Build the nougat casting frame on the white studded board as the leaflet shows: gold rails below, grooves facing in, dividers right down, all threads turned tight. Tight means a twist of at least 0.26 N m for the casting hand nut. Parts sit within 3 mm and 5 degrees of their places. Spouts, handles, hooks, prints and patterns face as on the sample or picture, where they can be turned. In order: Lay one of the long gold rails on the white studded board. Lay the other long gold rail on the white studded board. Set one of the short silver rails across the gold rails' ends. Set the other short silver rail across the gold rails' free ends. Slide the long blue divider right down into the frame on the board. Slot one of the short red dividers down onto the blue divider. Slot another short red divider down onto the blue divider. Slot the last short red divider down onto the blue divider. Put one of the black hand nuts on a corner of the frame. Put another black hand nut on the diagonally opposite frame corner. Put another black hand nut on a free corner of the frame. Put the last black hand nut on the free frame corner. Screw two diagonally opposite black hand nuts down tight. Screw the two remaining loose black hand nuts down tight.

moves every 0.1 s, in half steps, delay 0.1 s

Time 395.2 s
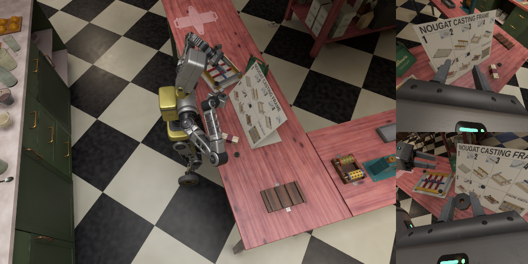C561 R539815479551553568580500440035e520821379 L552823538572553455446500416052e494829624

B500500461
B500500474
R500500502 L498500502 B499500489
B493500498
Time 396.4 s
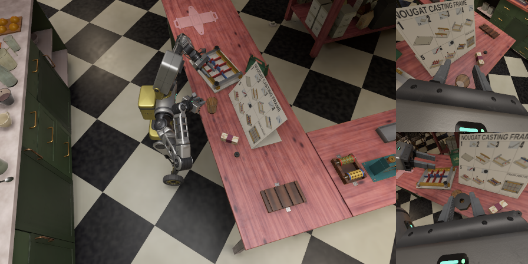C561 R498815474557553563574500433035e472820376 L516823532568553449440500420052e466829622

B465500500
B479500500
B493500501
B500500507
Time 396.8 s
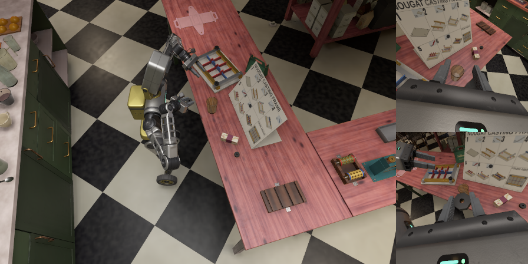C561 R487815474557553563574500433035e461820377 L505823533568553449440500420052e455829623

B502500517
B501500529
B500500540
R500500502 L498500502 B499500549
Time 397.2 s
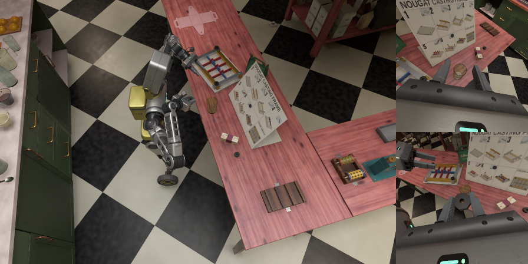C561 R490815480552553567579500439035e471820380 L504823540572553455446500416052e446829625

R500500502 B499500557
B499500564
B500500571
B500500575
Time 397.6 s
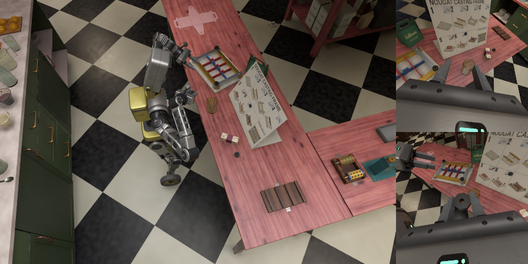C561 R492815494538553576589500455035e492820393 L494823555579553469463500407052e421829628

R500500502 L500500502 B500500578
B500500580
B500500580
B500500578
